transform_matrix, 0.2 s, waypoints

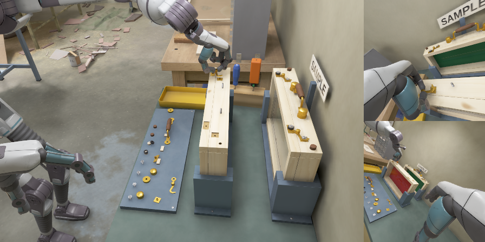R 620 -516 347, 25 15 -96, 84 46 29, 119, tips 21 -14 152, 30 130 154, 6 130 155. L 901 122 265, -1 0 -100, -85 -53 0, 0, tips 24 -45 133, 27 -71 135, 9 -56 79. Base. Camera 952 -829 783, -16 77 -62, 99 15 -6
right matrix: -0.486 0.837 0.252 0.620 0.874 0.463 0.150 -0.516 0.009 0.294 -0.956 0.347; gripper: 0.119; thumb: 0.021 -0.014 0.152; index: 0.030 0.130 0.154; middle: 0.006 0.130 0.155
left matrix: 0.527 -0.850 -0.005 0.901 -0.850 -0.527 0.003 0.122 -0.005 0.003 -1.000 0.265; gripper: 0.000; thumb: 0.024 -0.045 0.133; index: 0.027 -0.071 0.135; middle: 0.009 -0.056 0.079
base: 0.000 0.000 0.000

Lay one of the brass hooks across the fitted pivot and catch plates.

right matrix: -0.486 0.836 0.252 0.620 0.874 0.463 0.151 -0.516 0.010 0.294 -0.956 0.346
left matrix: 0.526 -0.850 -0.001 0.901 -0.850 -0.526 0.003 0.121 -0.003 -0.001 -1.000 0.263; thumb: 0.025 -0.050 0.131; index: 0.028 -0.067 0.133
